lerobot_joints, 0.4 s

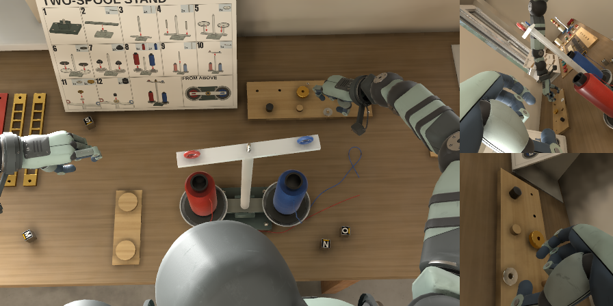R joints 78 28 50 52 7 -22 -92, 605 -209 810, 0 0 -100, 65 76 0, 20, tips 13 16 91, 14 62 91, 6 37 63, -8 34 56. L joints 133 91 45 111 45 -47 -129, 382 280 1072, 9 -41 -91, -18 89 -42, 23, tips 14 -14 91, 14 -64 91, 5 -36 62, -8 -34 55. Torso joints 823. Base. Camera 77 30 1935, 35 0 -94, -3 -100 -1
{"right_j1.pos": 77.9, "right_j2.pos": 28.5, "right_j3.pos": 50.2, "right_j4.pos": 52.1, "right_j5.pos": 6.8, "right_j6.pos": -22.3, "right_j7.pos": -91.8, "right_grip.pos": 25, "right_thumb_x.pos": 13.3, "right_thumb_y.pos": 16.4, "right_thumb_z.pos": 90.9, "right_index_x.pos": 13.9, "right_index_y.pos": 61.6, "right_index_z.pos": 91.4, "right_middle_x.pos": 5.5, "right_middle_y.pos": 36.5, "right_middle_z.pos": 62.6, "right_ring_x.pos": -8.3, "right_ring_y.pos": 33.6, "right_ring_z.pos": 55.9, "left_j1.pos": 133.5, "left_j2.pos": 91.5, "left_j3.pos": 44.9, "left_j4.pos": 111.3, "left_j5.pos": 44.9, "left_j6.pos": -47.3, "left_j7.pos": -128.6, "left_grip.pos": 29, "left_thumb_x.pos": 13.6, "left_thumb_y.pos": -14.3, "left_thumb_z.pos": 90.5, "left_index_x.pos": 13.6, "left_index_y.pos": -63.9, "left_index_z.pos": 91.4, "left_middle_x.pos": 5.2, "left_middle_y.pos": -36.2, "left_middle_z.pos": 62.1, "left_ring_x.pos": -8.2, "left_ring_y.pos": -33.9, "left_ring_z.pos": 55.2, "t1.pos": 823.3, "forward.pos": 0.0, "left.pos": 0.0, "turn_left.pos": 0.0}

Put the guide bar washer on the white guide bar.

{"right_j1.pos": 72.5, "right_j2.pos": 24.8, "right_j3.pos": 50.4, "right_j4.pos": 43.3, "right_j5.pos": 4.2, "right_j6.pos": -25.3, "right_j7.pos": -91.6, "right_grip.pos": 26, "right_thumb_x.pos": 13.3, "right_thumb_y.pos": 16.3, "right_thumb_z.pos": 90.9, "right_index_x.pos": 13.9, "right_index_y.pos": 61.8, "right_index_z.pos": 91.5, "right_middle_x.pos": 5.5, "right_middle_y.pos": 37.3, "right_middle_z.pos": 62.7, "right_ring_x.pos": -8.3, "right_ring_y.pos": 33.5, "right_ring_z.pos": 55.9, "left_j1.pos": 133.4, "left_j2.pos": 91.5, "left_j3.pos": 44.9, "left_j4.pos": 111.3, "left_j5.pos": 44.9, "left_j6.pos": -47.3, "left_j7.pos": -128.6, "left_grip.pos": 29, "left_thumb_x.pos": 13.5, "left_thumb_y.pos": -14.4, "left_thumb_z.pos": 90.5, "left_index_x.pos": 13.2, "left_index_y.pos": -64.0, "left_index_z.pos": 91.8, "left_middle_x.pos": 5.2, "left_middle_y.pos": -36.2, "left_middle_z.pos": 62.2, "left_ring_x.pos": -8.2, "left_ring_y.pos": -33.9, "left_ring_z.pos": 55.3, "t1.pos": 823.3, "forward.pos": 0.0, "left.pos": 0.1, "turn_left.pos": 0.0}
